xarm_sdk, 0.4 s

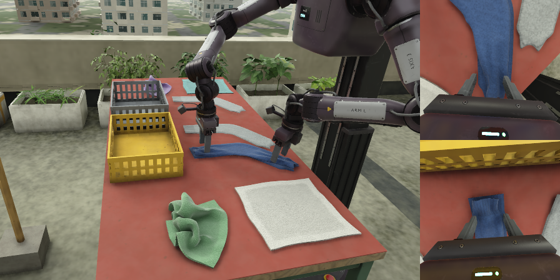R 438 -70 830, 0 0 -100, 0 -100 0, 60. L 198 62 836, 10 -15 -98, -84 -54 0, 60. Base. Camera 721 918 1391, -26 -85 -47, -96 27 5
right.set_servo_cartesian([437.8, -69.6, 830.4, 180.0, 0.2, 0.3])
right.set_gripper_position(466)
left.set_servo_cartesian([197.6, 61.6, 835.7, -180.0, -10.4, -57.6])
left.set_gripper_position(465)
base.move(0.0, 0.0, 0.0)

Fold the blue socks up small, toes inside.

right.set_servo_cartesian([436.7, -76.5, 854.2, 180.1, 0.2, 0.2])
left.set_servo_cartesian([197.3, 62.4, 851.3, -180.7, -9.1, -46.2])
left.set_gripper_position(442)
base.move(0.0, -0.2, 0.0)
